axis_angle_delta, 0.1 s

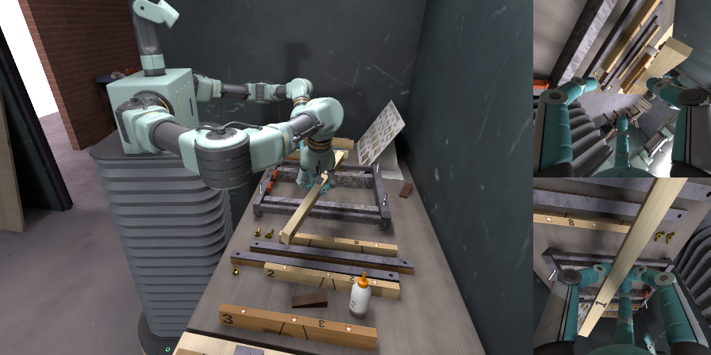R 501 -216 233, 0 28 -96, -82 55 16, 14, tips 0 -25 147, 9 7 142, -2 8 144. L 493 28 264, 0 -76 -65, 87 -32 38, 79, tips 0 47 147, 41 -24 147, -41 -24 147. Base. Camera 391 -948 663, -3 88 -48, 100 2 -3

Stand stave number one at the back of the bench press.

right position: -2.5 0.0 2.4; rotation: 0.22 -0.29 0.93 15.0; gripper: 0.0; thumb: 0.0 2.0 -0.9; index: -1.1 -0.9 -0.7; middle: 1.3 -1.4 -1.3
left position: 0.0 0.0 0.0; gripper: 7.9; thumb: 0.0 0.0 0.0; index: 0.0 0.0 0.0; middle: 0.0 0.0 0.0
base: 0.0 0.0 0.0
